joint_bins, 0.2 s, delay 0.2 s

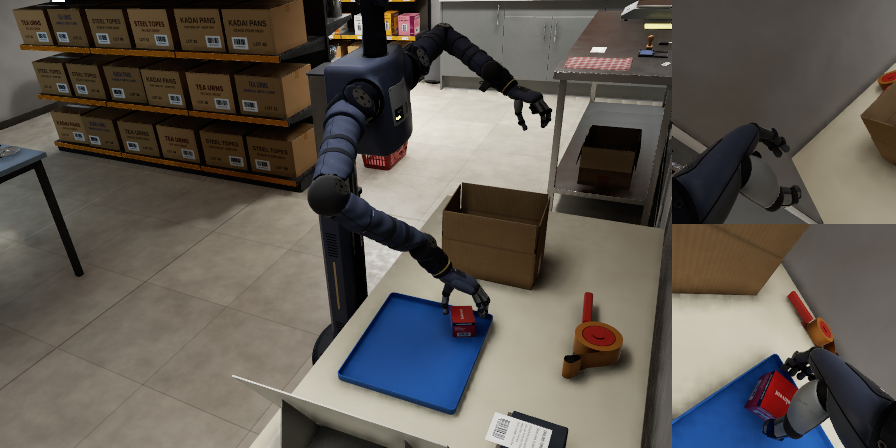R joints 45 72 -96 109 4 -29 66, 414 -332 819, 5 -13 -99, 92 39 0, 75, tips 15 2 125, 21 92 126, 4 92 125, -12 92 122, -27 94 108. L joints 31 95 -45 136 36 -34 59, 460 302 1112, 33 -9 -94, -91 24 -34, 50, tips 15 -14 125, 24 -79 125, 6 -79 125, -10 -40 66, -21 -39 60. Torso joints 809. Base. Camera 723 -1507 1786, -43 76 -49, 89 45 -9

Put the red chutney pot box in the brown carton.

128 127 128 127 128 128 128 196 128 124 128 128 129 128 128 129 128 128 128 128 128 128 128 128 128 128 128 128 128 128 134 128 128 128 128 128 128 128 128 128 128 128 128 128 128 128 128 128 128 128
